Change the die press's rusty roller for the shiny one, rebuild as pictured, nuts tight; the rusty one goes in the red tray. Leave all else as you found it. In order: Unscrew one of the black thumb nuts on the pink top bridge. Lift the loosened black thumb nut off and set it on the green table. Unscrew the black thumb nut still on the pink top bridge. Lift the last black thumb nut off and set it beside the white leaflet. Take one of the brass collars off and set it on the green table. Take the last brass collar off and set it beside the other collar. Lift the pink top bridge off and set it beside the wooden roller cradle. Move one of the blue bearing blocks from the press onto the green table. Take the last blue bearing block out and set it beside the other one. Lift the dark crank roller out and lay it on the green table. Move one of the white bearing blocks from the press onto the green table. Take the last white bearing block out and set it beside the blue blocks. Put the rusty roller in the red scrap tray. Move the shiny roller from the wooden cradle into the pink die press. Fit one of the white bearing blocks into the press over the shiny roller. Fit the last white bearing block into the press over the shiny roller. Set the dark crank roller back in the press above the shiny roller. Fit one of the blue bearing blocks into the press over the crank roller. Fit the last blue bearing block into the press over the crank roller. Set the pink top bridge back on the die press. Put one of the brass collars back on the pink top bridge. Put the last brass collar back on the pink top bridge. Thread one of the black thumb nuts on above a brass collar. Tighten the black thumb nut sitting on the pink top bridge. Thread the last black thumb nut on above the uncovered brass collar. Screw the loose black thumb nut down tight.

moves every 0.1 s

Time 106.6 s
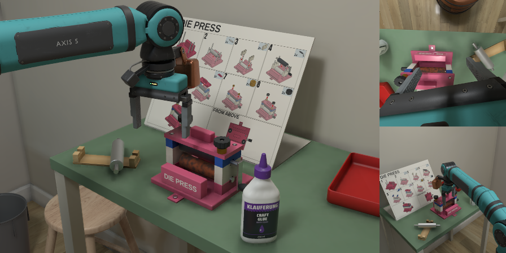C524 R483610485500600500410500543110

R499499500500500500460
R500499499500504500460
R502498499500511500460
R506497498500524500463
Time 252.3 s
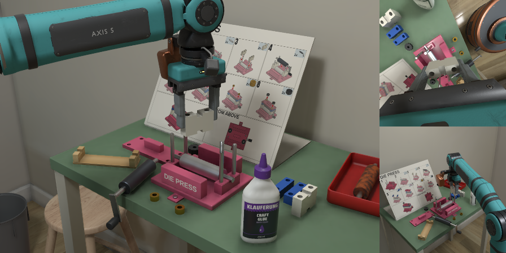C524 R502601480501600499417500445068

R470502566500472501500
R476504563501477501500
R481505555501483501500
R486506542501490500500
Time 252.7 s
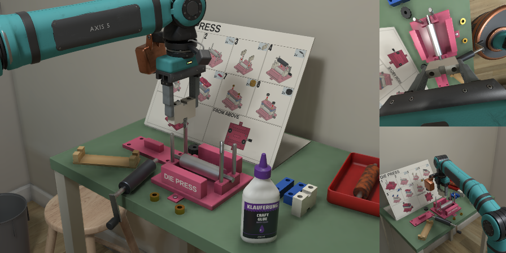C524 R494603499500600499433500426068

R491505529
R495505518
hold
hold
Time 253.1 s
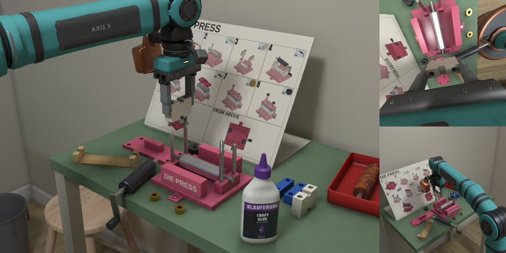C524 R493605505500600500435500424068

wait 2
R499499499
R499501499
R499502499
R499504499
R498505500
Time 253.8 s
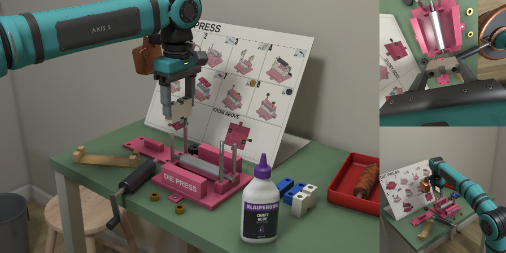C524 R493606505500600500435500424068

R498506500
R498506500
R499506499
R499506499
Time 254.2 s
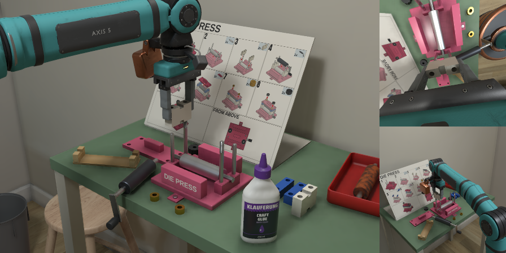C524 R493608505500600500435500424068

R499506499
R499506500
R499506500
R499506500
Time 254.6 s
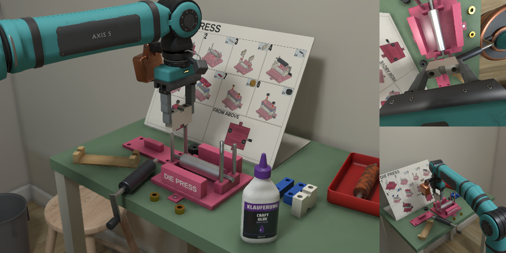C524 R493610505500600500435500424068

R498506499
R498506499
R498506499
R499506500
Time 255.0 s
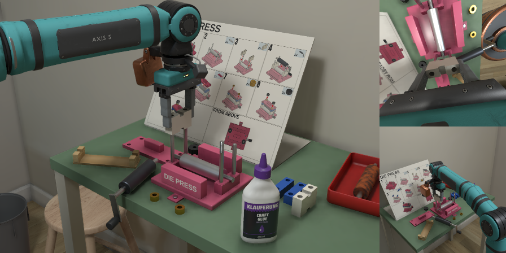C524 R493613505500600500435500424068

R499506500
R499506500
R498506499
R498506499
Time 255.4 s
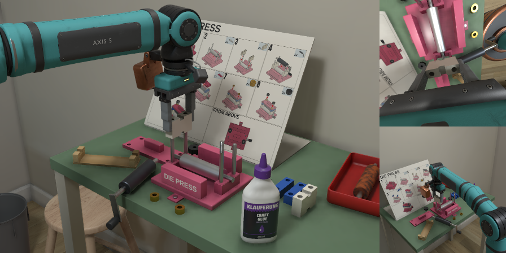C524 R493615505500600500435500424068

R499506499
R499506500
R499506500
R498506500
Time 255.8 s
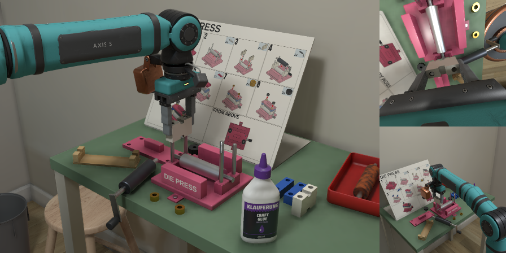C524 R493618505500600500435500424068

R498506499
R499506499
R499506499
R499506500
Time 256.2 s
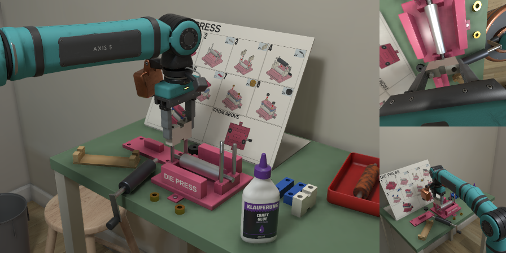C524 R493620505500600500435500424068

R499506500
R498506500
R499506499
R498506499
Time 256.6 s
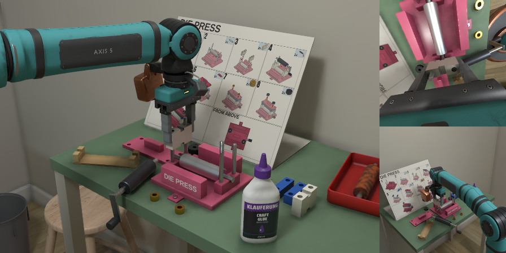C524 R493623505500600500435500424068

R499506499
R499506500
R499506500
R499506500
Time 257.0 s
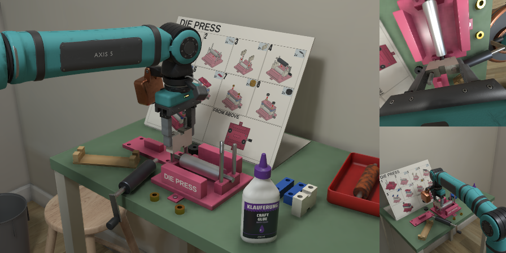C524 R493625505500600500435500424068

R498506499
R498506499
R498506499
R499506500
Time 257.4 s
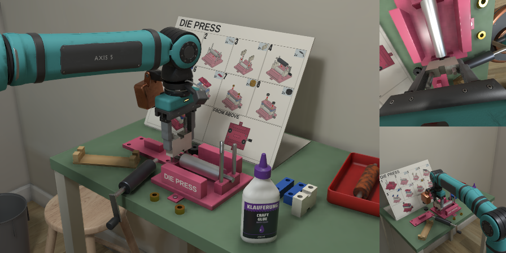C524 R493627505500600500435500424068

R499506500
R499506500
R499506499
R499506499
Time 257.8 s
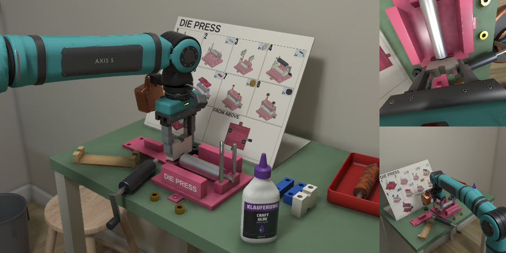C524 R493630505500600500435500424068

R499506499
R498505500
hold
hold
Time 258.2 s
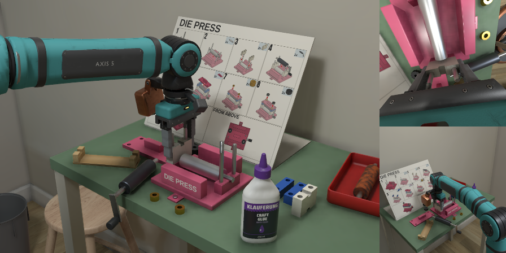C524 R493632505500600500435500424068

hold
hold
R499499499500500500514
hold
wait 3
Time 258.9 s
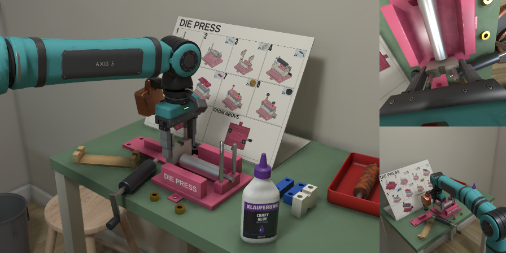C524 R493632505500600500435500424082

hold
R499497500
R499492500
R499483500
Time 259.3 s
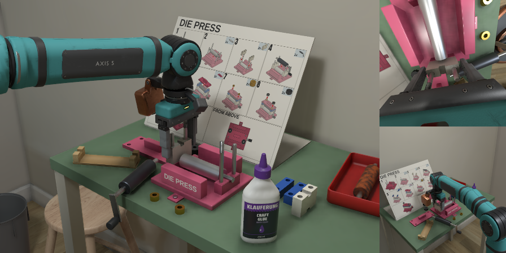C524 R493631505500600500435500424082

R501468498
R506455495
R519449487
R532451479
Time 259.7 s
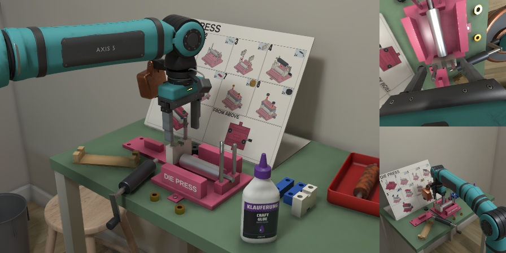C524 R496618503500600500435500424082

R545460472
R553470467
R558481464
R560489462
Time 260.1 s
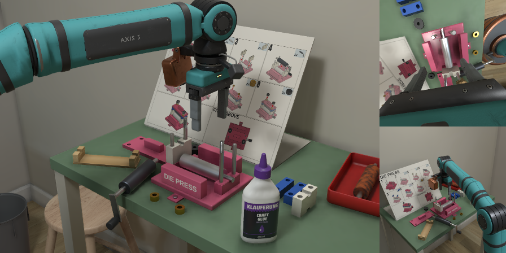C524 R513609494500600500435500424082

R561496462
R561502461
R560508462
R560513462
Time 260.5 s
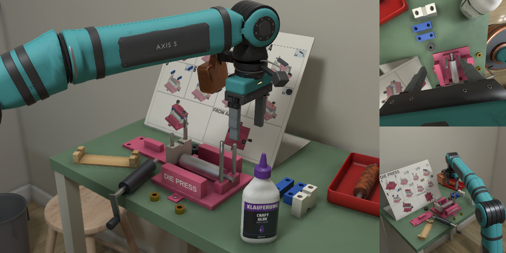C524 R533610482500600500435500424082

R558518463
R557523464
R554530466
R549537469
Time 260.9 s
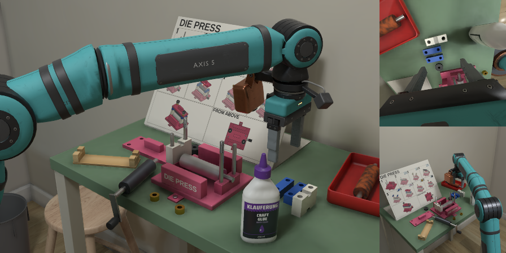C524 R551618471500600500435500424082

R538541476
R526541483
R514534489
R507523494
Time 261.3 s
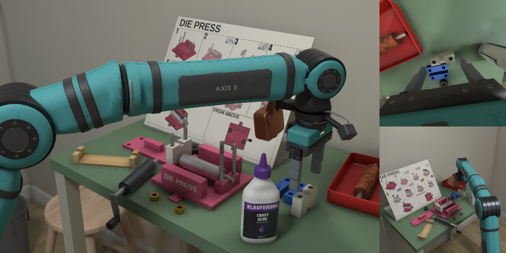C524 R560631465500600500435500424082

R502513497
hold
hold
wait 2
R498501500
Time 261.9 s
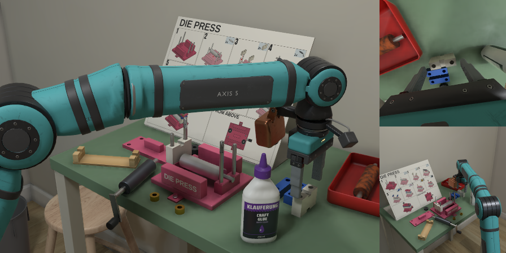C524 R561633465500600500435500424082

R498504501
R498507501
R499509500
R499514499
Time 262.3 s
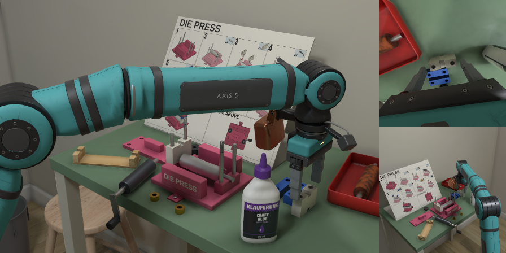C524 R561636465500600500435500424082

R499518499
R499517500
R499513500
hold
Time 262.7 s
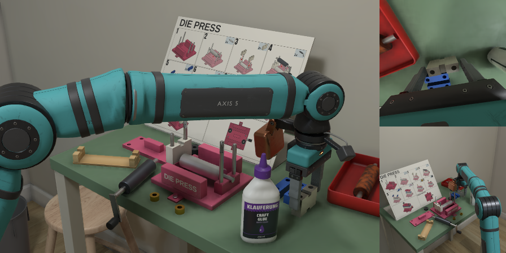C524 R561641465500600500435500424082

hold
hold
hold
R498499499500500500478
hold
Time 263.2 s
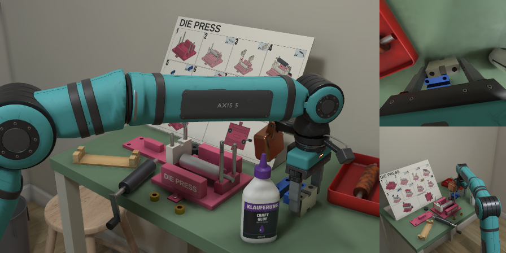C524 R561642465500600500435500424078

hold
R499498500
R499495500
R499489500
